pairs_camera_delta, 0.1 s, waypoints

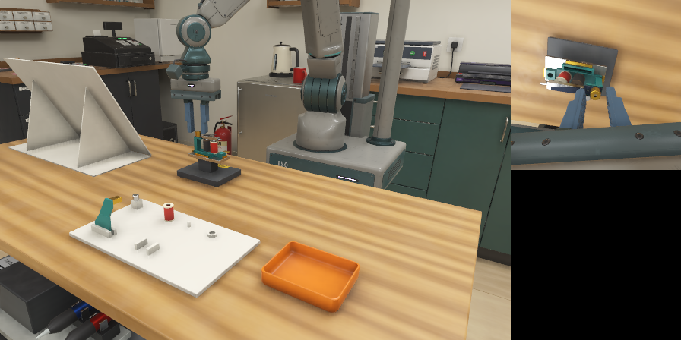R -143 -105 913, -1 93 35, -96 -11 27, 26. Base. Camera 353, 1 -93 -36

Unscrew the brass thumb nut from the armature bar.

position x=+0 y=+0 z=+0 rotation rx=+0.1 ry=-0.4 rz=-0.2 grip=-26 | base forward=+0 left=+0 turn_left=+0.0
